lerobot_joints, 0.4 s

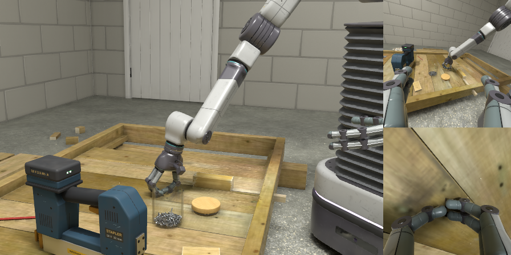R joints 54 25 -65 37 37 -31 24, 640 -428 146, 24 -12 -96, 97 12 23, 0, tips 0 -10 129, 12 6 130, -12 7 131. L joints 18 58 -59 111 8 25 105, 440 92 458, 38 -91 -18, -91 -40 10, 126, tips 0 75 145, 12 -74 147, -12 -74 147. Torso joints 22. Camera 1117 634 658, -47 -85 -24, -88 48 2
{"right_j1.pos": 54.5, "right_j2.pos": 25.1, "right_j3.pos": -65.2, "right_j4.pos": 37.4, "right_j5.pos": 37.1, "right_j6.pos": -30.9, "right_j7.pos": 24.0, "right_grip.pos": 0, "right_thumb_x.pos": 0.0, "right_thumb_y.pos": -9.8, "right_thumb_z.pos": 128.9, "right_index_x.pos": 11.5, "right_index_y.pos": 6.0, "right_index_z.pos": 130.3, "right_middle_x.pos": -11.5, "right_middle_y.pos": 7.5, "right_middle_z.pos": 130.7, "left_j1.pos": 18.3, "left_j2.pos": 58.0, "left_j3.pos": -59.3, "left_j4.pos": 110.7, "left_j5.pos": 7.6, "left_j6.pos": 25.0, "left_j7.pos": 105.5, "left_grip.pos": 100, "left_thumb_x.pos": 0.0, "left_thumb_y.pos": 75.2, "left_thumb_z.pos": 145.4, "left_index_x.pos": 11.5, "left_index_y.pos": -74.1, "left_index_z.pos": 146.5, "left_middle_x.pos": -11.5, "left_middle_y.pos": -74.1, "left_middle_z.pos": 146.5, "t1.pos": 21.9}

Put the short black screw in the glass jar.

{"right_j1.pos": 53.4, "right_j2.pos": 27.2, "right_j3.pos": -64.6, "right_j4.pos": 41.6, "right_j5.pos": 35.2, "right_j6.pos": -32.4, "right_j7.pos": 26.0, "right_grip.pos": 0, "right_thumb_x.pos": 0.0, "right_thumb_y.pos": -5.5, "right_thumb_z.pos": 126.6, "right_index_x.pos": 11.5, "right_index_y.pos": 3.3, "right_index_z.pos": 128.3, "right_middle_x.pos": -11.5, "right_middle_y.pos": 2.6, "right_middle_z.pos": 127.8, "left_j1.pos": 18.2, "left_j2.pos": 58.1, "left_j3.pos": -59.2, "left_j4.pos": 110.9, "left_j5.pos": 7.6, "left_j6.pos": 25.0, "left_j7.pos": 105.4, "left_grip.pos": 100, "left_thumb_x.pos": 0.0, "left_thumb_y.pos": 75.2, "left_thumb_z.pos": 145.4, "left_index_x.pos": 11.5, "left_index_y.pos": -74.1, "left_index_z.pos": 146.5, "left_middle_x.pos": -11.5, "left_middle_y.pos": -74.1, "left_middle_z.pos": 146.5, "t1.pos": 21.8}
